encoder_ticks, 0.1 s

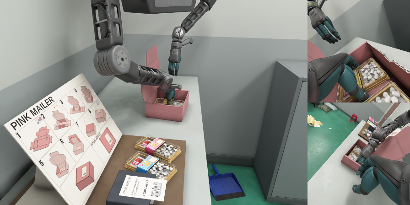R joints -47 87 -25 135 -119 33 107, 85 -279 950, 7 -13 -99, -42 89 -15, 31, tips 15 24 124, 21 70 125, 3 69 125, -13 71 122. L joints -20 17 -78 91 -46 -30 40, 7 -129 824, 6 -13 -99, -43 89 -14, 79, tips 15 0 124, 21 -95 125, 4 -94 125, -12 -95 122. Torso joints 577. Base. Camera -717 851 1358, 60 -69 -40, -75 -66 1
1512,3036,1765,3578,692,2429,3266,31,15,24,124,21,70,125,3,69,125,-13,71,122,1825,2247,1158,3078,1530,1708,2501,79,15,0,124,21,-95,125,4,-94,125,-12,-95,122,577,0,0,2048

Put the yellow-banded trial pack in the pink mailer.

1512,3036,1765,3579,691,2429,3266,31,15,23,124,21,70,125,4,70,125,-13,72,122,1824,2247,1158,3079,1529,1708,2502,82,15,3,124,21,-95,125,4,-95,125,-12,-95,122,577,0,0,2048
